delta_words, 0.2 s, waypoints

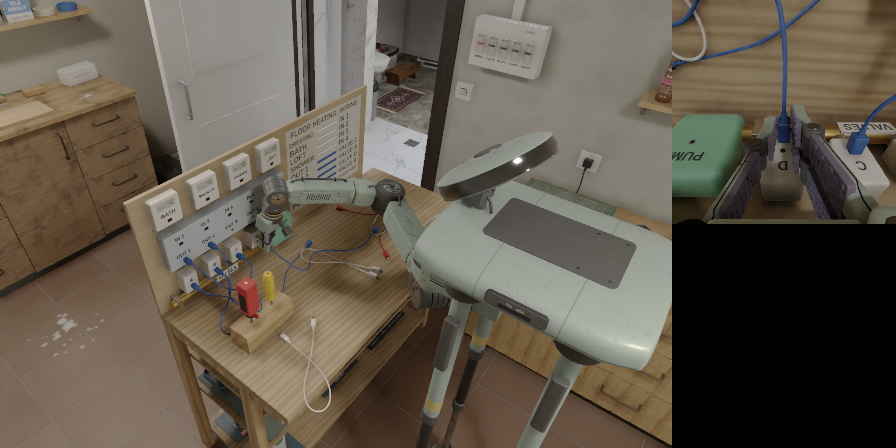R -220 1016 1193, -20 97 16, -63 0 -78, 13. Base. Camera 1919, 1 62 79, 100 -1 0

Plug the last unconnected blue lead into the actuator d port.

R left 4 up 1 away 3 ccw 1 tipright 1 close 13 B500500500
